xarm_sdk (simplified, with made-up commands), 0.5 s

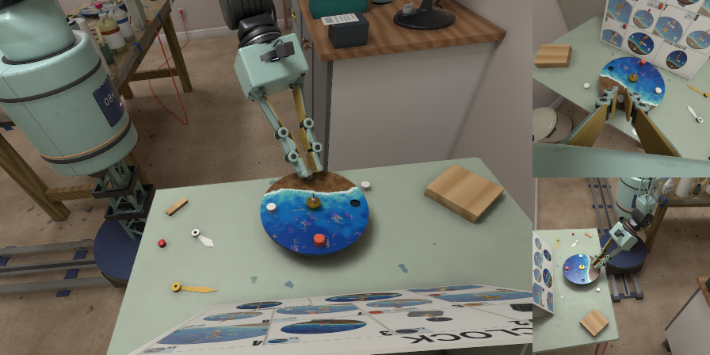R 683 -396 81, 27 -65 -71, -92 -38 0, 16. Camera 631 -840 493, -5 71 -70, 99 -3 -11
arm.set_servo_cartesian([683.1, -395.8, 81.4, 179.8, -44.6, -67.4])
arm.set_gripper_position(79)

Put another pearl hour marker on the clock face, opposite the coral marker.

arm.set_servo_cartesian([683.1, -395.7, 77.4, 179.8, -44.5, -67.4])
arm.set_gripper_position(143)
